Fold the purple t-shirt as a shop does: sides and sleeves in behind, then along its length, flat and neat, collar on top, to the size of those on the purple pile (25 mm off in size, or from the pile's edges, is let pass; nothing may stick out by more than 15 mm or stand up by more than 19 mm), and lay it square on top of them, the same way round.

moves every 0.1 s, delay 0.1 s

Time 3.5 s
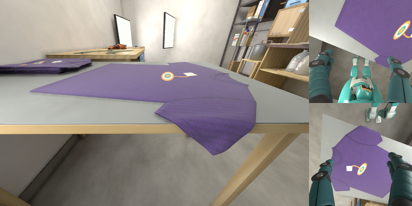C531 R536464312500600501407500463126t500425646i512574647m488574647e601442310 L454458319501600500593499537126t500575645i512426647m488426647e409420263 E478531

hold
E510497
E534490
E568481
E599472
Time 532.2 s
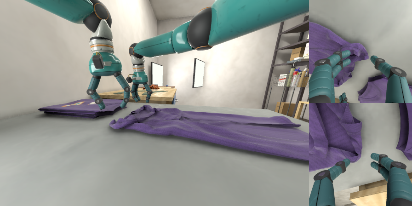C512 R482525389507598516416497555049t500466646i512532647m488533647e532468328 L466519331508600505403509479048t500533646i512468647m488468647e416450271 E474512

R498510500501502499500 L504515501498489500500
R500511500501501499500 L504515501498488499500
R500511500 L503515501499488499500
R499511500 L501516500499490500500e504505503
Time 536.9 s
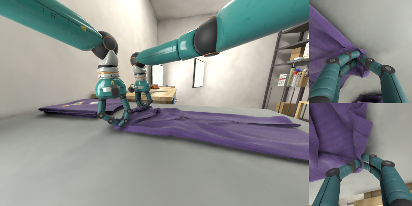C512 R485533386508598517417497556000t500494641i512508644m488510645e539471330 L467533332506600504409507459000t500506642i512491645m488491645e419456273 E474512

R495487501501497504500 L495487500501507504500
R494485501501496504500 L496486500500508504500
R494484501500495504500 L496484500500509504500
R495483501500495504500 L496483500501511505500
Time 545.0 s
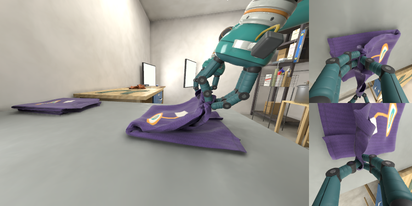C512 R553512366461592507410460517000t500495641i512508644m488509645e615451299 L535512311475591533412464532000t500506642i512491644m488491644e482441268 E474512

R518503495500497501500 L517503494501505499500
R517505495500497499500 L516505494500506498500
R517506495500497497500 L517506494499507497500
R517508494499497497500 L516508494499507496500
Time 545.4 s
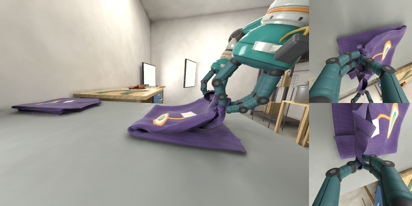C512 R560513364461592506409460513000t500495641i512508644m488509645e617449296 L542513308479591535414466538000t500506642i512491644m488491644e485442267 E474512

R516509495499497497500 L514509495499506496500
R513510496499497496500 L512511495499506496500
R511511497500497496500 L511511496498506496500
R510514497500497495500 L510513497497506495500
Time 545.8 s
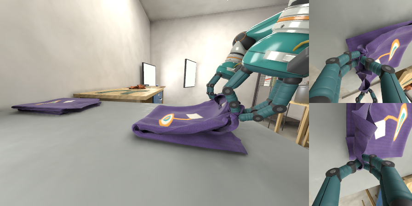C512 R567518362466594503407466509000t500495641i512508644m488509645e618448294 L549518306489593535416472547000t500506642i512491645m488491645e485445267 E474512

R509515497500497495500 L509515497497505495500
R507517497499497495500 L507517498497504496500
R506518498499497495500 L507518498498505496500
R505516498500498496500 L505516499498504497500i500521489
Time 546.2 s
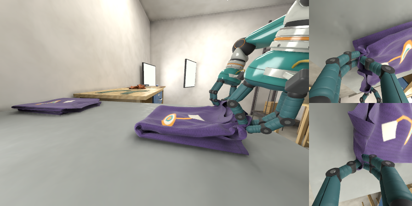C512 R570525361473596501404473505000t500495641i512508644m488509645e617450296 L552525305497595532419479554000t500506642i512491645m488491645e484450269 E474512

R504513499500498497500 L503513498498503498500
R503509499500499498500 L502509499499502498500
R501506499 L501506500
hold
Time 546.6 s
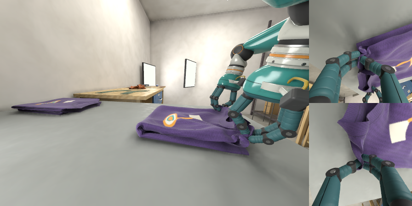C512 R571529361475597501403475503000t500495641i512508644m488509645e617451296 L553529305500595530420482557000t500506642i512491645m488491645e484453270 E474512

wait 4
R500501501 L500501499
R501502500 L500502499
R501503500 L501503499
R501504500 L501503498
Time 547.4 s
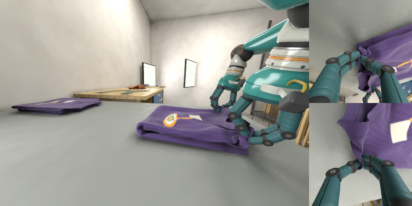C512 R571530361475597501403475503000t500495641i512508644m488509645e617451296 L553530305500595530420482557000t500506642i512491645m488491645e484453270 E474512

R501504500 L501503498
R501504499 L501503498
R501503499 L501503498
R501503500t500522486i500480490
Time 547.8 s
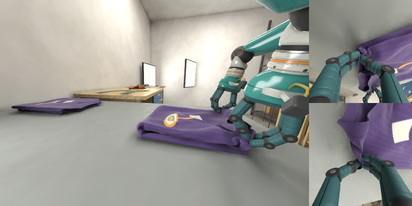C512 R572531361475597501403475503000t500495641i512508644m488509645e617451297 L554531304500595530420482557000t500506642i512491645m488491645e484454270 E474512

R502502500t500515492i500485494m500485493 L501502499t500483490i500515493m500515493
R502501500t500499500i500499499m500498499 L501501499t500499499i500502499m500502499
R503501500t500489504i500508502m500507502 L502501498t500511503i500493502m500493502
R503501500t500487504i500510502m500508502 L503500498t500513504i500492502m500492502
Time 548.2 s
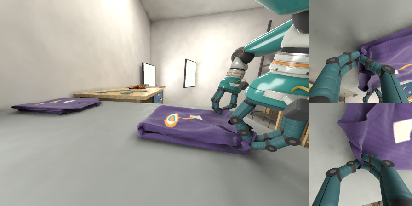C512 R572532361475597501403475503000t500494642i512508645m488509645e617451296 L554532303500595530420482557000t500506642i512491645m488491645e484454270 E474512

R503501500t500483504i500514502m500513502 L503500498t500516504i500488502m500488502
R504501500t500493501i500507501 L503500499t500509502i500494501m500493501
R504501500t500494500i500507500m500512500 L503501498t500507500i500493500m500493500
R503501500m500510500 L503501498t500502500i500497500m500497500
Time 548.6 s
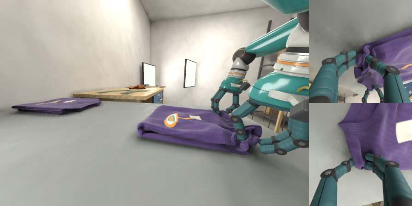C512 R574533361476597501403476503025t500478646i512520647m488520647e617451296 L555532303500595530420482557024t500521646i512481647m488481647e486454269 E474512

R503501500t500495500i500506500m500511500 L503501498t500505500i500494500m500494500
R503501500t500495500m500509500 L503500498t500503500i500496500m500496500
R504500500t500494500i500506500m500509499 L503500498t500506500i500494500m500494500
R504500500t500495500i500505500 L502500498t500503500i500497500m500497500
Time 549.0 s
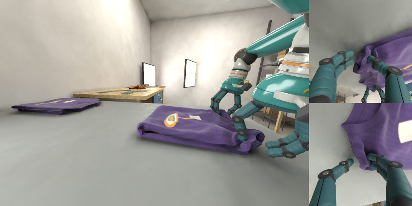C512 R575533361475597501403475503039t500473645i512526647m488532647e617451296 L557532302500595530420482557034t500526646i512475647m488475647e487455269 E474512

Rm500501500 L502501499t500504500i500496500m500496500
R501501500m500496501
Rm500494501
hold
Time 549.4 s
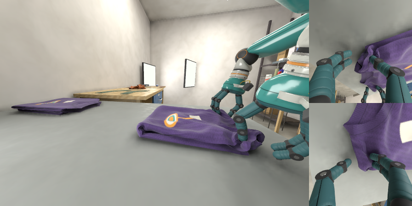C512 R576533361475597501403475503046t500469645i512530647m488535646e618450296 L557533301500595530420482557042t500530646i512471647m488471647e488455268 E474512

L500500499
hold
hold
hold
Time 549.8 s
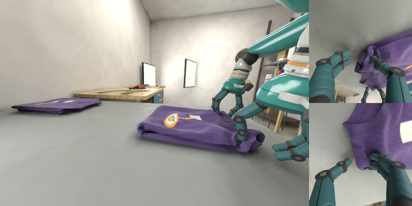C512 R576533361475597501403475503044t500469645i512530647m488530647e618450296 L557533301500595530420482557043t500531646i512470647m488470647e488455268 E474512

R500498500 L499498501
R499495500 L497495501
R498490501 L495490501
R496486501 L494486502499500500500
R495482501500500499500 L494482502499499500500
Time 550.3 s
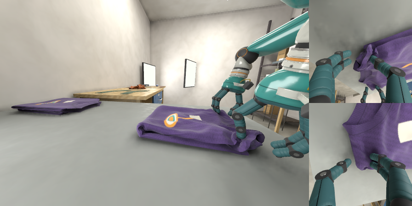C512 R576531361475597501403475503044t500469645i512530647m488530647e618450295 L556530301501595530420482557043t500531646i512470647m488470647e486453269 E474512

R495480501500501498500 L494480502498498500500
R494480502499502498500 L494480502498497500500
R493480502498501499500t500497500i500503500m500503500 L494482503498496499500t500503500i500497500m500497500
R492481502497501499500 L494484503498496499500
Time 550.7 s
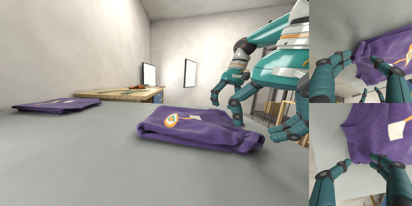C512 R574523361478597501403478505044t500469645i512530647m488530647e618449295 L554522302500596528418484555043t500531646i512470647m488470647e483449269 E474512

R491481502497501498500t500496500i500504500m500504500 L493486503497496499500t500503500i500497500m500497500
R489481503497501498500t500495500i500504500m500504500 L493486504497496499500t500504500i500495500m500495500
R489482503496501498500i500504500m500504500 L493487504498496499500i500496500m500497500
R488482503496502498500t500495500i500505500m500506500 L492488505498496499500t500506500i500494500m500494500
